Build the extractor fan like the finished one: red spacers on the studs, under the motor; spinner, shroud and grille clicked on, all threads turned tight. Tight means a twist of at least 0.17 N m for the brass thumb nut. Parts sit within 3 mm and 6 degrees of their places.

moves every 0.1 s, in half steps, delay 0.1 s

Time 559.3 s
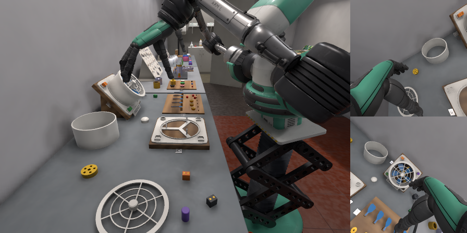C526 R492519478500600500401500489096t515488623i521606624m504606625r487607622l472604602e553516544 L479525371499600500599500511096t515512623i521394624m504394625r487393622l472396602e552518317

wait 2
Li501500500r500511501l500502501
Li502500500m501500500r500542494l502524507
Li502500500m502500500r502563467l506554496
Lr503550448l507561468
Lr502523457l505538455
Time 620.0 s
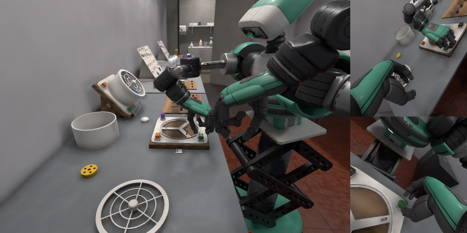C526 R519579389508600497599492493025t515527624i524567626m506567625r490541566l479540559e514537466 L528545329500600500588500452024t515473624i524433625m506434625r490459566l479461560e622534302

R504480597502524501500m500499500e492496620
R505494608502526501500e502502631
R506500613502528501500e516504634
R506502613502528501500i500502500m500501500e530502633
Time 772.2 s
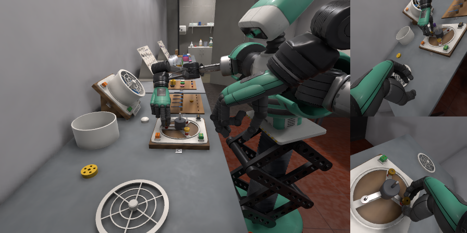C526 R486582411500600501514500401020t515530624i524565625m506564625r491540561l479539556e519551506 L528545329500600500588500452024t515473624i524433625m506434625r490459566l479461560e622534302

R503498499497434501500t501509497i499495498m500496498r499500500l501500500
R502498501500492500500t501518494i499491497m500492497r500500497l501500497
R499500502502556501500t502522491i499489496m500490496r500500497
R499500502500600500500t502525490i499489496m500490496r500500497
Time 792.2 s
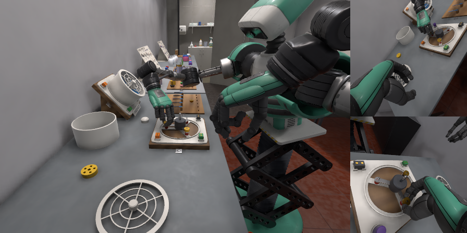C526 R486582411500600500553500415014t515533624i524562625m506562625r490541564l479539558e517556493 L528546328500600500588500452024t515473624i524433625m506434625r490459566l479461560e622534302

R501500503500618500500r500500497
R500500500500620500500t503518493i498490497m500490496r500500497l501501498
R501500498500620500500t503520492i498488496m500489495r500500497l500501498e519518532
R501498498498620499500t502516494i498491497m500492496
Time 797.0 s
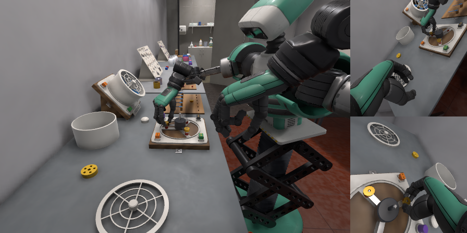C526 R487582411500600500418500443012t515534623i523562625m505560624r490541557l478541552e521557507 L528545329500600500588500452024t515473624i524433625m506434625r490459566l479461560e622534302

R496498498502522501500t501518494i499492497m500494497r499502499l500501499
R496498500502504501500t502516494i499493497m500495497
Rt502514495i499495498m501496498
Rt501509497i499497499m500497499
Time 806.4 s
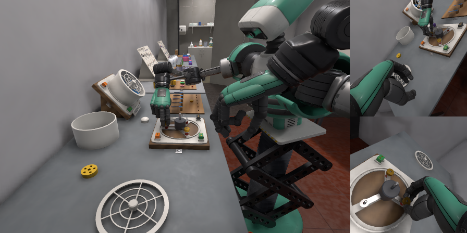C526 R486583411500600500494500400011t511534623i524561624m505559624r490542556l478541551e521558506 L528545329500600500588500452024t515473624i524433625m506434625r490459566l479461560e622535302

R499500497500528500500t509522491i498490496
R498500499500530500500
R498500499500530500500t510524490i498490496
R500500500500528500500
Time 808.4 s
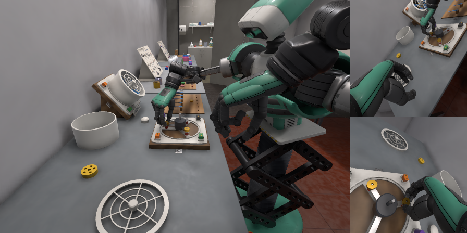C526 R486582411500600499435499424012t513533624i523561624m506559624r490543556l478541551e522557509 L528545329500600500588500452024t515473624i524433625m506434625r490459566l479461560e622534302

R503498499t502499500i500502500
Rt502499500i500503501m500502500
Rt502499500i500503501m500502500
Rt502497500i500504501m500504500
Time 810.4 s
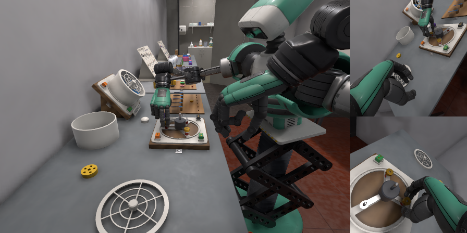C526 R486583411500600500502500400025t515526624i524566625m506566625r490540566l478539560e521557507 L528545329500600500588500452024t515473624i524433625m506434625r490459566l479461560e622534302

R501498498500436500500t500503500i500496500m500496500r500501500l501500500
R501500498499474502500t500501501m500496501r500500501
R500500500t499499501i500502501m500501501r500500501
Rt501517495i499495498m500494497r500500498l500500499
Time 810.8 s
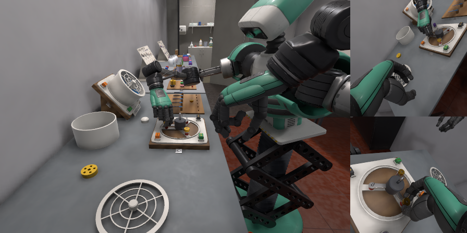C526 R486583411500600500539500408017t516530624i524563625m506562625r490540566l479539559e518556498 L528545329500600500588500452024t515473624i524433625m506434625r490459566l479461560e622534302

Rt503530487i498487495m499488493r500500497l500500497
R500500500t502521491i498490496m499490495r500500497
Rt502520492r500500497l501500497
R501498498500502500500t503523490i498488496m500489495r500500497
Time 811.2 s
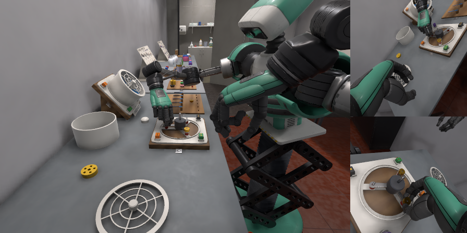C526 R486583411500600500539500408012t515534623i524562624m506561624r490540563l479539557e518556498 L528545329500600500588500452024t515473624i524433625m506434625r490459566l479461560e622534302

R501498498500512500500t504527488i498486495m500487494r500500497l501501498
R501498498500522500500t504531485i498485494m500485493r500500497l500500498
R501498498500528500500t505533483i497484493m499484492l500500498
R500498500500528500500t506536482i497482493m499482491r500501497l500500498
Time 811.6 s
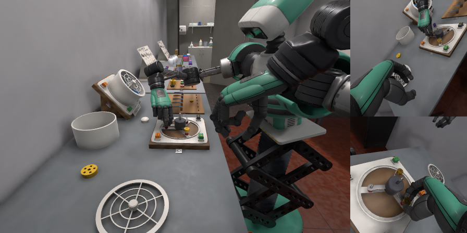C526 R486583411500600500530500404012t514534623i524561624m506561624r490540560l479539554e518557500 L528545329500600500588500452024t515473624i524433625m506434625r490459566l479461560e622534302

R498498499500528500500m499481491l500501498
R499498497500530500500e504494521
R498498499500530500500t509534483i496485494m499481491r499501499l500501499
R498498499500528500500t510532485i496487495m499483492l500501499
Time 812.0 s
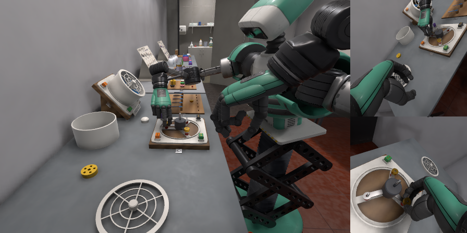C526 R487583411500600500510500400011t510534623i525559624m506561624r490541557l479540552e520557504 L528545329500600500588500452024t515473624i524433625m506434625r490459566l479461560e622534302

R498498499500528500500t511529487i496488495m498484492r499501499
R500498500500528500500t511527489i497489496m497485493r500501499l500501499
R498498499500530500500t512525490m499486494
R498498499500530500500t512524491i497490497m499486494r500501499
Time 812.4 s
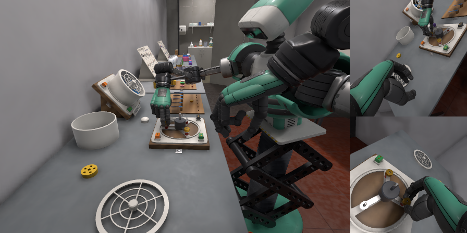C526 R486583411500600500490500400012t510534623i524560624m507561625r490542556l478542551e521557507 L528545329500600500588500452024t515473624i524433625m506434625r490459566l479461560e622535302

R500498500500530500500t513523491i497491497m498487494
R502498501500528500500t513522492m499491496
R503498499500528500500t513520493m500493497
R503498499500528500500m500494497
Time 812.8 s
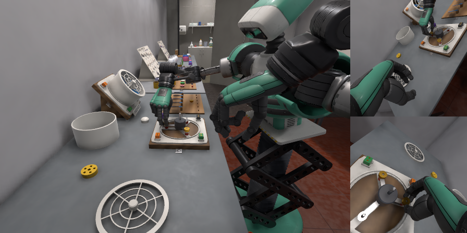C526 R486582411500600499470499405011t511534623i524561625m506558624r490543556l478542551e522556509 L528545329500600500588500452024t515473624i524433625m506434625r490459566l479461560e622535302

R503498499500528500500t514520493
R503500499500528500500t514520493i498490496
R500500500500518500500t510519493
Rt508522491i498490496m500490495
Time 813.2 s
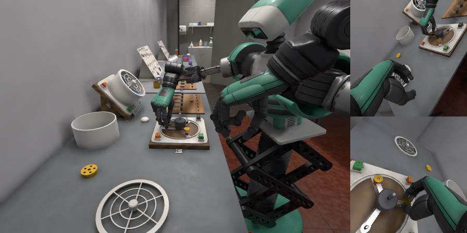C526 R487582411500600499453499412012t516533624i524560625m506560625r490543556l478542551e522556510 L528545329500600500588500452024t515473624i524433625m506434625r490459566l479461560e622534302

Rt508525490i497488496m500488495
R498498499502502501500t508527488i497487495m500487494
Rt508529488i497486495
R498500499500502500500t508528488
Rt508527488i497487495
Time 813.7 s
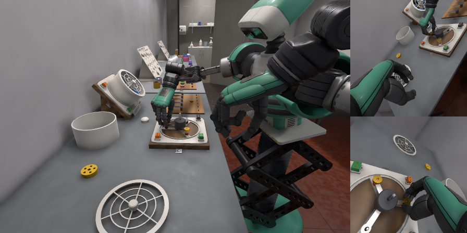C526 R487582411500600500452500412012t516533624i524560625m506560625r490543556l478542551e522556510 L528545329500600500588500452024t515473624i524433625m506434625r490459566l479461560e622534302

R498500499500510500500t508526489i497488495m499488494
R498500499500520500500t508524490i497489496m499489495
R498498499500526500500t508523491
R498498499500526500500i498490496m500490496
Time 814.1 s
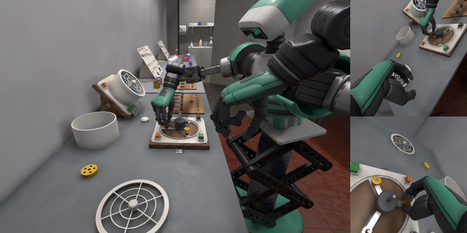C526 R487582411500600499446499416012t516533624i524560625m506560625r490543556l478542551e522556510 L528545329500600500588500452024t515473624i524433625m506434625r490459566l479461560e622534302

R498500499500526500500t508522491
R498500499500526500500
R498498499500526500500
R498498499500526500500t507517495i498493498m499492497
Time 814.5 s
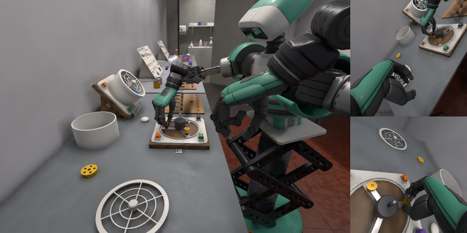C526 R487582411500600499433499426013t514533624i524560625m506560625r490543556l478542551e521557509 L528545329500600500588500452024t515473624i524433625m506434625r490459566l479461560e622534302

Rt503506499i499497499m500497499
Rt501500500i500501500m500501500
R500500500502502501500t501499500m500502500
Ri500502500m500502500
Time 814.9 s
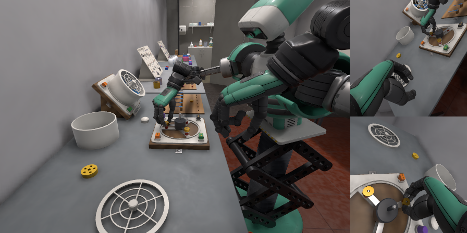C526 R486582411500600499425499434015t513531624i524561625m506561625r490543556l478542551e521557508 L528545329500600500588500452024t515473624i524433625m506434625r490459566l479461560e622534302

Rt502499500i500503500m500503500
Rt502496500i500505500m500505500r500499501l500499501
Rt502495500r500499502l501497503
Rt501497500m500503500r500500505l500499504
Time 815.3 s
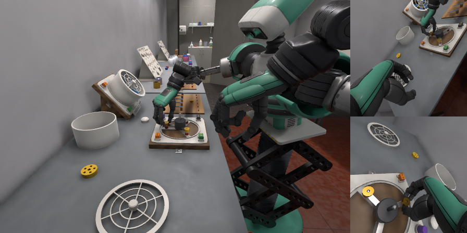C526 R486582411499600500424499435021t514529624i524565625m506564625r490542556l478542551e521557508 L528545329500600500588500452024t515473624i524433625m506434625r490459566l479461560e622534302

Rt500499500r500499504l500499503
Rr500499507l501499506
Rl501499504
Rr500499504l501500504e499492502
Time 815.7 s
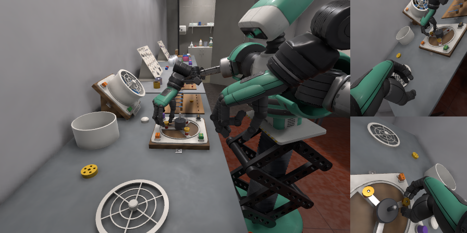C526 R486582411499600500424499435026t515526624i524567625m506567625r490541562l478539556e521557508 L528545329500600500588500452024t515473624i524433625m506434625r490459566l479461560e622534302

Rr500500502
Rl500500501
R502502501
hold
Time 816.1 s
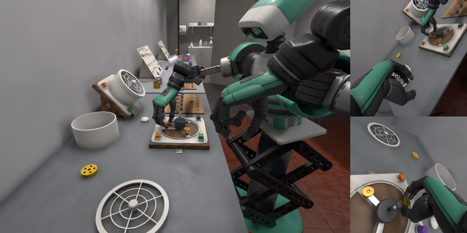C526 R486582411499600500424499435026t515526624i524567625m506567625r490540566l479539559e521556508 L528545329500600500588500452024t515473624i524433625m506434625r490459566l479461560e622534302

hold
hold
R500478500
R503456503501498498500
R510450523500486500500
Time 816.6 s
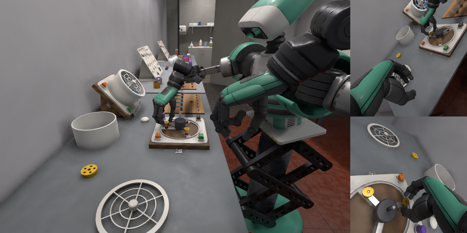C526 R486579411500600500424500435026t515526624i524567625m506567625r490540566l479539559e521555508 L528545329500600500588500452024t515473624i524433625m506434625r490459566l479461560e622534302

R518458546500470500500
R528478574500456500500
R534494592500444500500
R537504600500440500500
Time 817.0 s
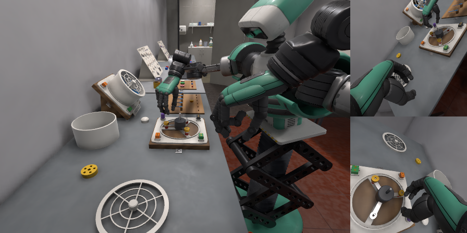C526 R491573422500600500442500419026t515526624i524567625m506567625r490540566l479539559e524552516 L528545329500600500588500452024t515473624i524433625m506434625r490459566l479461560e622534302

R537506600498438499500
R538506598500438500500
R537506600500438500500i499501500m500501500
R537506600501438498500
